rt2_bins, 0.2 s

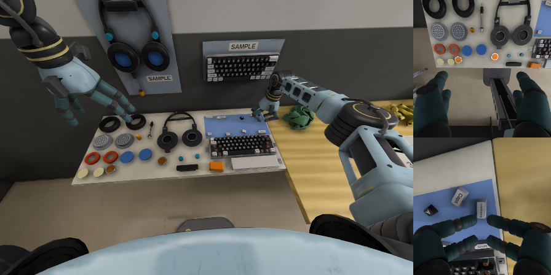R 588 -328 20, -6 5 -100, -20 -98 -4, 12, tips 19 -14 109, 19 14 109, -19 14 109, -19 -14 109. L 396 240 302, 0 0 -100, 0 -100 0, 112, tips 19 66 131, 19 -66 131, -19 -66 131, -19 66 131. Camera 126 -6 557, 57 -4 -82, -8 -100 0

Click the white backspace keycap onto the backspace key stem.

0 128 129 124 128 128 128 226 128 128 128 128 128 128 128 128 128 128 128 128 128 128 128 128 128 128 0 128 128 128 128 128 128 128 128 128 128 128 128
